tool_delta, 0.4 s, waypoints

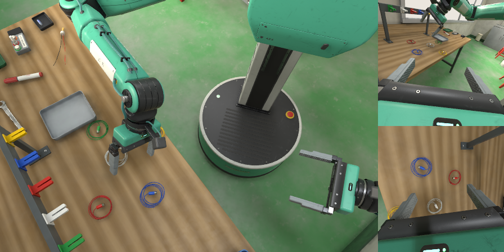R -145 700 219, -23 87 -44, -68 -46 -57, 110. L 276 664 167, -92 19 35, 34 -6 94, 110. Camera 871, 0 91 41, 100 -1 0

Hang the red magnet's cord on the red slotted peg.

R494524537498490467456 L500500500500500500500
